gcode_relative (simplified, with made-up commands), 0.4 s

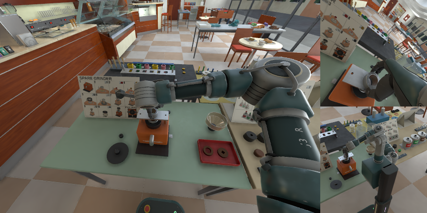R 482 79 231, -1 0 -100, 100 -10 -1, 44, tips 16 17 124, 24 75 125, 6 75 125, -10 42 56, -22 42 51. Base. Head 6 46. Camera 134 6 636, 69 7 -72, 10 -99 0

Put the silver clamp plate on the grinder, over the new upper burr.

G91 G1 X0.3 Y0.2 Z-7.8 A0.0 B0.0 C-0.2 S28.8
